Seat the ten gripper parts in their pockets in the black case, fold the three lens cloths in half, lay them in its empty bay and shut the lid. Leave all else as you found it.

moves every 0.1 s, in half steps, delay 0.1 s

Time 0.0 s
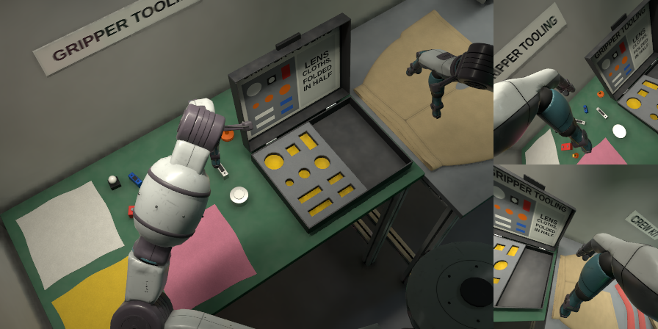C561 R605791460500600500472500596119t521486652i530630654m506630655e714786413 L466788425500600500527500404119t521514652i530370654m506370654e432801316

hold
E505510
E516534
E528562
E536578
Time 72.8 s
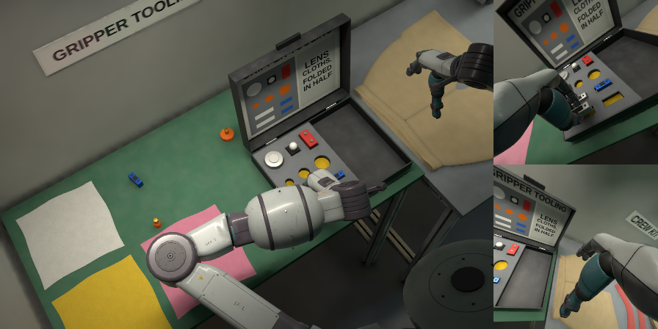C561 R605791461500600500472500596119t521486652i530630654m506630655e714786413 L541852412500600500555500417013t522460653i530426655m506426654e447803350

Lt500488497i499508497m501504499
hold
hold
L499502502
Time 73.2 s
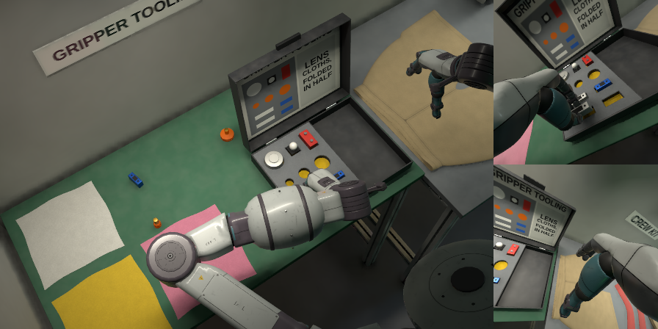C561 R605791461500600500472500596119t521486652i530630654m506630655e714786413 L541852412500600500555500417013t521460653i529426654m506426655e447803350

L499506502497502500500
L499510502497504500500
L499512502498506499500
L499512502
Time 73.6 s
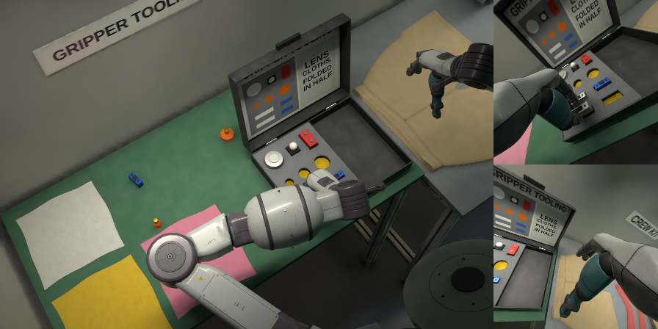C561 R605791461500600500472500596119t521486652i530630654m506630655e714786413 L541854412500600499553499415013t521460653i529426654m506426655e447804349

L499512502
L500510500
L500510500
L500510500
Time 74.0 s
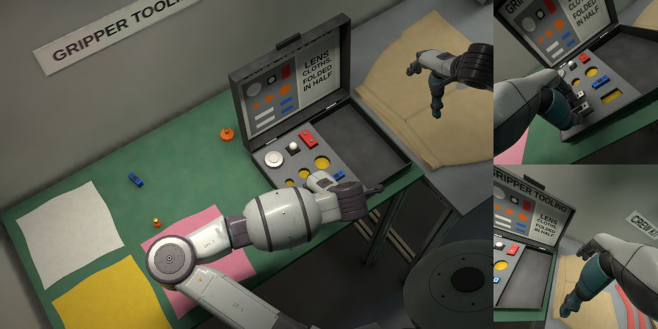C561 R605791461500600500472500596119t521486652i530630654m506630655e714786413 L541856413500600499552499415013t521460653i529426654m506426655e446806349

L500508500
hold
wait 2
L500500500t501493498i500505499m500503499
Lt500499500i500501500m500501500
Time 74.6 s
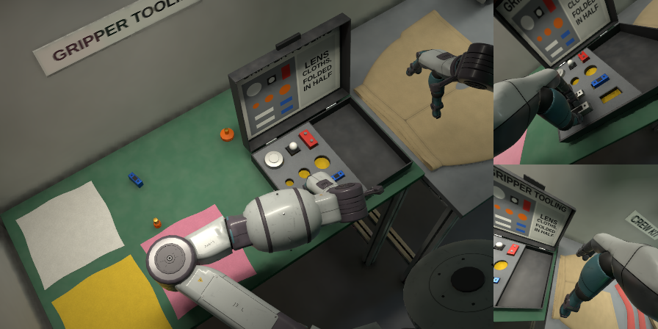C561 R605791461500600500472500596119t521486652i530630654m506630655e714786413 L541857413500600499552499415013t521460653i529426654m506426655e446806349

Lt500501500i500499500m500499500
hold
Lt500501500i500499500m500499500
Li500499500m500499500
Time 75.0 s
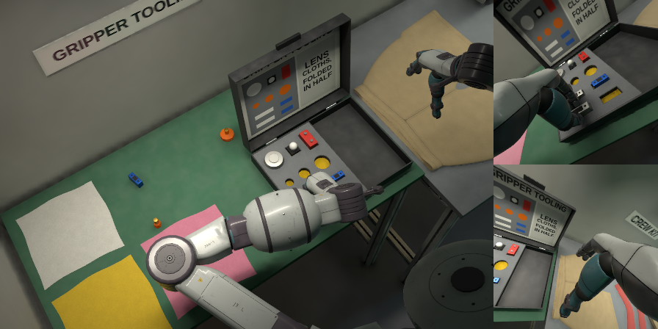C561 R605791461500600500472500596119t521486652i530630654m506630655e714786413 L541857413500600499552499415016t521462653i529425655m506425655e446806349

Lt500504500i500496500m500496500
Lt500506500i500493500m500492500
Lt500504500m500493499
hold
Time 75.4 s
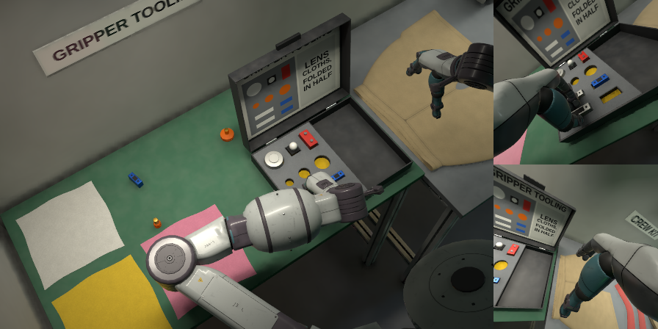C561 R605791461500600500472500596119t521486652i530630654m506630655e714786413 L541857413500600499552499415028t521466653i529419655m506418655e446806349

hold
hold
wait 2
L500476500t500502500i500498500m500498500
L497452500500502500500t500505500i500495500m500496500e498472493
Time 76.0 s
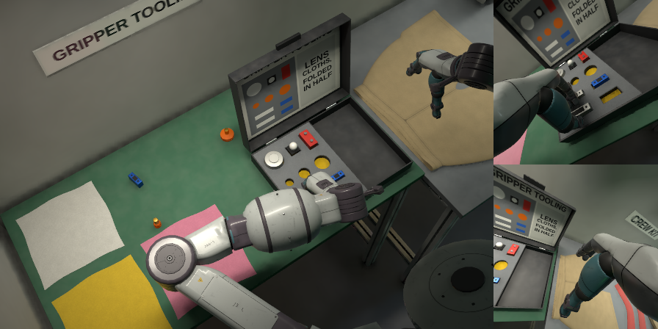C561 R605791461500600500472500596119t521486652i530630654m506630655e714786413 L541856413500600499552499415030t521467653i529417655m506416654e446806349

L482446500500506500500e486470473
L462458499500512500500e470482446
L428474499500516500500e453500410
L401480500503518500500e444506380
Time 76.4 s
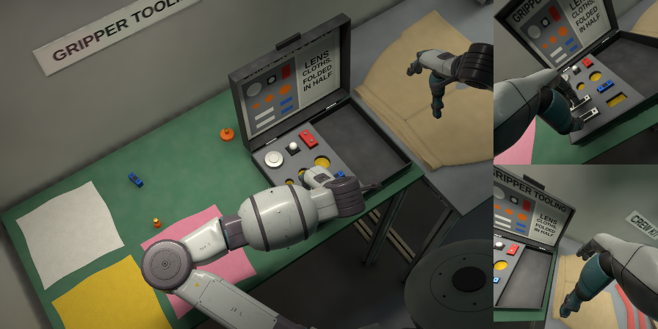C561 R606791461500600500472500596119t521486652i530630654m506630655e714786412 L536847413500600499547499412038t521471653i530413655m506413654e441802339

L394488502503520500500
L401492506501522498500
L409496509500524500500
L410498510500524500500
